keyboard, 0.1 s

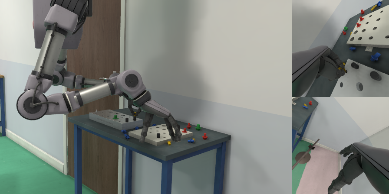R 55 342 1076, 5 98 -18, 96 1 28, 96, tips 15 -12 123, 26 105 124, 5 106 125, -16 106 122, -40 102 103. L -49 433 1822, 2 98 18, -98 6 -21, 2, tips 15 -39 124, 21 -55 125, 5 -57 125, -12 -43 56, -28 -41 51. Base. Camera 500, 1 18 98, 100 -3 0

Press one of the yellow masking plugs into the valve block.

L> d1 f3 x2
